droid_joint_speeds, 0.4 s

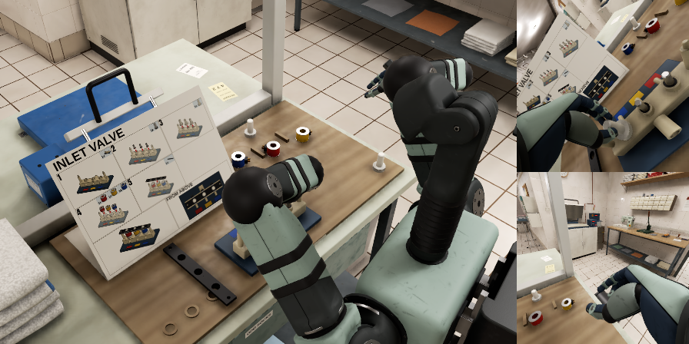R joints 155 -16 -85 136 -60 5 44, 383 -442 272, 67 23 -71, 33 -94 1, 14, tips 13 21 105, 13 58 106, 5 36 62, -8 34 55. L joints 136 -1 65 113 60 2 17, 443 -41 116, 0 1 -100, -99 10 0, 13, tips 13 -26 104, 20 -51 105, 5 -53 105, -8 -34 55. Torso joints 704. Camera -71 648 1060, 43 -59 -68, -81 -59 0

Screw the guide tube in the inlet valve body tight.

[0.00, 0.02, 0.00, -0.01, 0.00, 0.00, -0.01, 0.83, 0.000, 0.000, 0.000, 0.000, 0.000, 0.000, 0.000, 0.000, 0.000, 0.000, 0.000, 0.000, -0.26, 0.75, -0.15, 0.02, -1.04, -0.20, -2.32, 1.00, 0.000, -0.016, -0.007, -0.001, 0.010, -0.004, 0.000, 0.007, -0.003, 0.000, 0.000, -0.008, 0.000]
